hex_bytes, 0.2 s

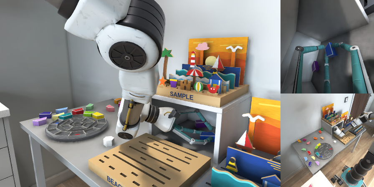R 236 311 666, 92 37 11, -37 93 -7, 30, tips 0 -18 198, 22 10 199, -21 9 199. Base. Camera 346, 0 24 97, 100 2 0

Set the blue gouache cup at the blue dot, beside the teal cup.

82B852621856771708E95800800800800800800800800800800800800
